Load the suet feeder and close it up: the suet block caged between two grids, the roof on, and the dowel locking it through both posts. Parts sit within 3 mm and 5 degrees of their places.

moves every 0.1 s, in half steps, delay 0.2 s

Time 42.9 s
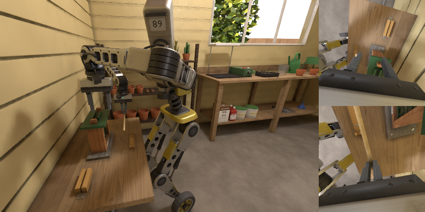C522 R442598473500600499402500479009e406517526 L441560391500600500402500479056e505511357

R436446566
R429458570
R426474572
R424488576
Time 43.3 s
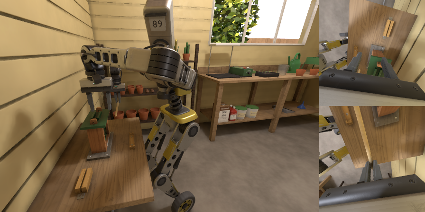C522 R428585486500600499402500479009e415514553 L441560391500600500402500479056e505511357

R421500577
R421508572
R427510551
R437508527
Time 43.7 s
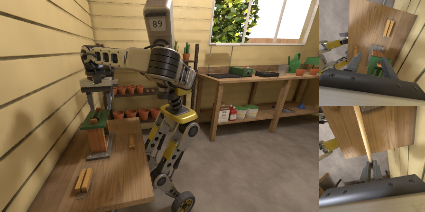C522 R412582502501600499402500479009e426524572 L441560391500600500402500479056e505511357

R458504504
R479502487e487480487
R494500481
R499498484
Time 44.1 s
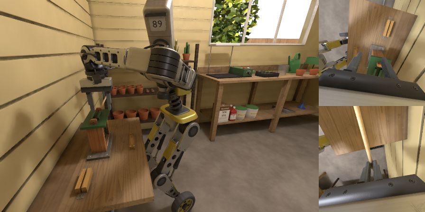C522 R401584507500600500402500479009e428527574 L441560391500600500402500479056e505511357

R502500492 L500500500
hold
hold
hold
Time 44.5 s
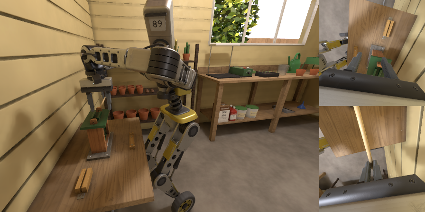C522 R401584504500600500402500479009e426524572 L441560391500600500402500479056e505511357

R499500497
R501500494
R502500492
R503500490
R501500489
R501500489
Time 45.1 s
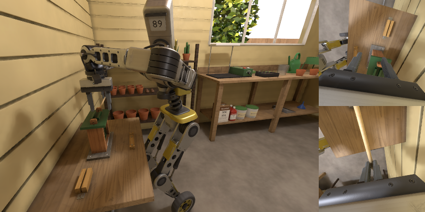C522 R401584503500600500402500479009e425523571 L441560391500600500402500479056e505511357

R502500492
R502500492
R503500490
R503500490
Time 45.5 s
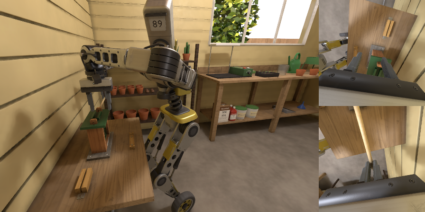C522 R402584501500600500402500479009e424522569 L441560391500600500402500479056e505511357

hold
R501500498
hold
hold
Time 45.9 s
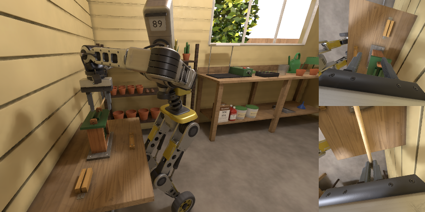C522 R402584499500600500402500479009e423522568 L441560391500600500402500479056e505511357

R504500479
R509500460
R513498444
R514498436
R515500429
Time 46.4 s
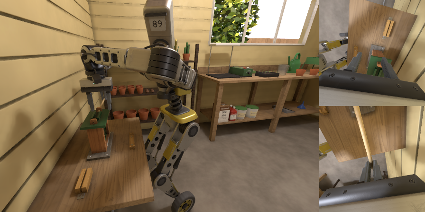C522 R403584493500600500402500479009e420520564 L441560391500600500402500479056e505511357

R515500429e471472432
R515498429
R516498432
R513500444
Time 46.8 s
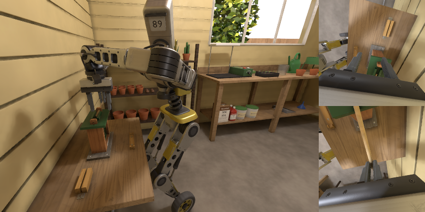C522 R407584478500600500402500479009e413514550 L441560391500600500402500479056e505511357

R508500457
R506500470
R505500476
R506500479
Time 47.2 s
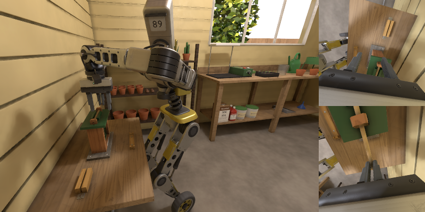C522 R409583467500600500402500479009e409511537 L441560391500600500402500479056e505511357

R505500476
R507500468
R509502460
R509502460e496492458
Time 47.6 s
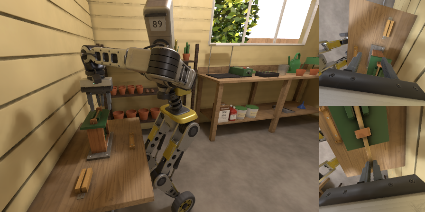C522 R410583461500600500402500479009e408511532 L441560391500600500402500479056e505511357

R509500464e499492462
R505500471e499496470
R504500479
R504500488
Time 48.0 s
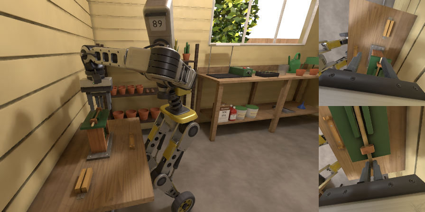C522 R412584453500600500402500479009e407509523 L441560391500600500402500479056e505511357

hold
R500500500
hold
R500500500500498500517
hold
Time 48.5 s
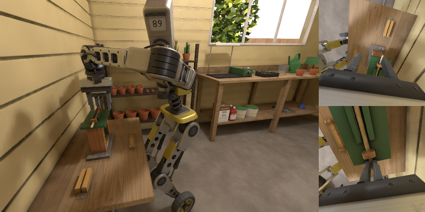C522 R413584451500600500402500479009e407509520 L441560391500600500402500479056e505511357

hold
hold
R500498500
R500482500
R501462503
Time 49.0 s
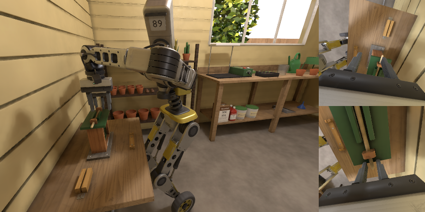C522 R413584451500600500402500478026e407509520 L441560391500600500402500479056e505511357

R512440513
R526426524
R537428534
R543440539
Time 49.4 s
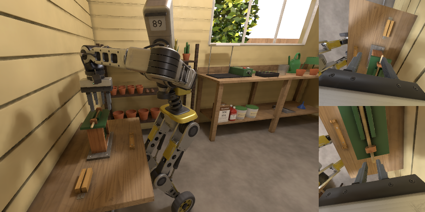C522 R415574453500600500402500478026e408506522 L441560390500600500402500479056e505511357

R535458533e517476533
R522474522
R512488513
hold
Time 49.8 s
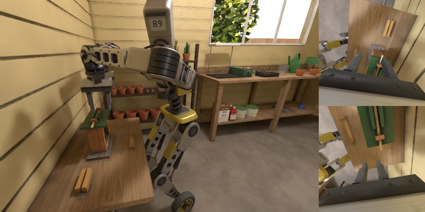C522 R422562460500600500402499478026e412500531 L441560391500600500402500479056e505511357

hold
hold
hold
hold
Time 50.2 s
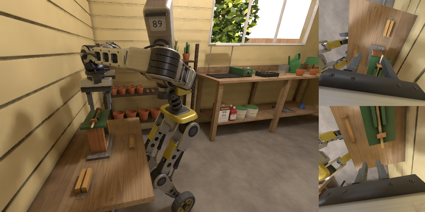C522 R423561461500600500402500478026e413499532 L441560391500600500402500479056e505511357

hold
hold
hold
hold
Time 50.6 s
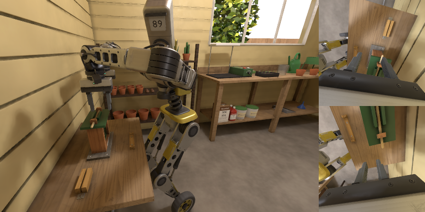C522 R423561461500600500402500478026e413500532 L441560391500600500402500479056e505511357

hold
hold
hold
hold
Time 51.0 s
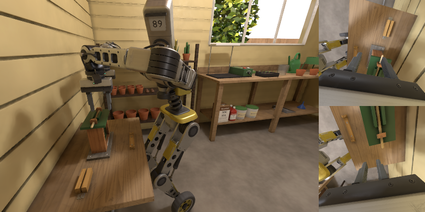C522 R423561461500600500402500478026e413500532 L441560391500600500402500479056e505511357

done
